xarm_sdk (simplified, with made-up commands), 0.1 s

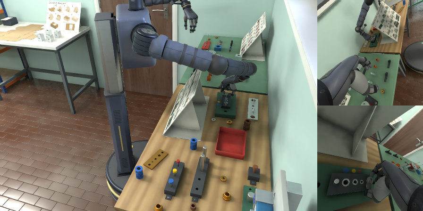R 536 -95 850, 0 0 -100, -62 78 0, 8, tips 18 30 106, 18 63 108, 6 44 67, -10 42 59, -22 40 54. L 418 400 1093, 0 0 -100, -33 94 0, 57, tips 15 -11 124, 24 -82 125, 6 -83 126, -10 -40 66, -21 -40 59. Base. Camera -5 -1329 1672, 9 82 -56, 99 -13 -4
right.set_servo_cartesian([536.0, -94.8, 850.4, 179.9, -0.1, -141.4])
right.set_gripper_position(71)
right.move_thumb(18.1, 30.1, 106.5)
right.move_index(17.7, 62.7, 108.1)
right.move_middle(6.4, 43.5, 67.0)
right.move_ring(-10.4, 41.9, 59.5)
right.move_little(-21.7, 40.3, 54.0)
left.set_servo_cartesian([417.8, 399.9, 1093.1, -179.9, 0.1, -160.7])
left.set_gripper_position(501)
left.move_thumb(15.3, -10.8, 124.5)
left.move_index(23.7, -82.2, 125.3)
left.move_middle(6.3, -82.6, 125.5)
left.move_ring(-9.7, -40.1, 65.8)
left.move_little(-21.1, -39.6, 59.2)
base.move(0.0, 0.0, 0.0)

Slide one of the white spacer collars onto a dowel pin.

right.set_servo_cartesian([535.9, -95.3, 844.3, 179.9, -0.1, -141.4])
right.set_gripper_position(51)
right.move_thumb(18.0, 31.1, 105.6)
right.move_index(18.3, 59.3, 106.6)
right.move_middle(6.4, 43.7, 66.7)
right.move_ring(-10.5, 42.0, 59.5)
right.move_little(-21.4, 40.3, 54.0)
left.set_servo_cartesian([417.7, 399.7, 1093.2, -179.9, 0.1, -160.7])
left.set_gripper_position(499)
left.move_thumb(15.3, -11.1, 124.5)
left.move_index(23.7, -82.4, 125.3)
left.move_middle(6.2, -82.9, 125.5)
left.move_ring(-9.8, -40.2, 65.4)
left.move_little(-20.9, -39.6, 59.3)
